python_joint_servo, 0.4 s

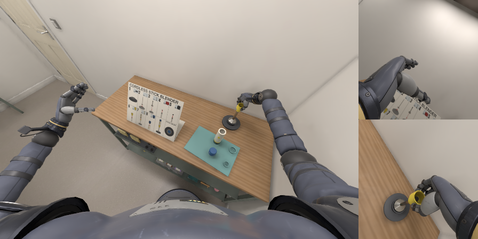R joints 32 33 -15 66 39 -56 -5, 651 -402 199, 3 0 -100, 100 4 3, 35, tips 15 23 124, 21 72 125, 3 73 125, -12 66 122, -28 67 109. L joints -16 54 8 94 3 40 125, 499 387 436, 43 -90 6, -80 -41 -43, 96, tips 15 12 123, 21 -106 124, 4 -106 125, -13 -107 122, -28 -104 102. Torso joints 929. Camera 118 2 809, 58 -1 -82, -1 -100 0
right.servo_j([0.559, 0.578, -0.254, 1.149, 0.674, -0.972, -0.083])
right.gripper.move(0.035)
right.move_thumb(0.015, 0.023, 0.124)
right.move_index(0.021, 0.072, 0.125)
right.move_middle(0.003, 0.073, 0.125)
right.move_ring(-0.012, 0.066, 0.122)
right.move_little(-0.028, 0.067, 0.109)
left.servo_j([-0.285, 0.935, 0.146, 1.636, 0.060, 0.697, 2.180])
left.gripper.move(0.096)
left.move_thumb(0.015, 0.012, 0.123)
left.move_index(0.021, -0.106, 0.124)
left.move_middle(0.004, -0.106, 0.125)
left.move_ring(-0.013, -0.107, 0.122)
left.move_little(-0.028, -0.104, 0.102)
torso.move(0.929)

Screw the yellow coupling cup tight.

right.servo_j([0.574, 0.376, -0.199, 1.145, -0.033, -1.198, 0.794])
right.gripper.move(0.020)
right.move_thumb(0.018, 0.056, 0.112)
right.move_index(0.020, 0.053, 0.120)
right.move_middle(0.004, 0.059, 0.122)
left.servo_j([-0.274, 0.936, 0.136, 1.637, 0.058, 0.687, 2.181])
